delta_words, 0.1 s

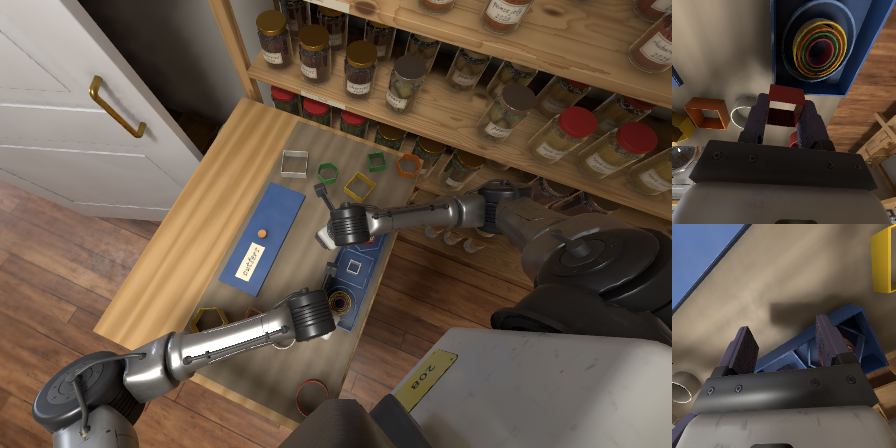R -8 711 218, -20 95 24, 76 0 65, 72. L -44 696 6, -1 100 -1, 86 0 -51, 38. Base. Camera 795, 0 95 32, 100 0 0

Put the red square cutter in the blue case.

R left 5 away 51 tipnear 4 ccw 1 tipright 3 L right 31 away 41 ccw 2 tipright 1 close 13
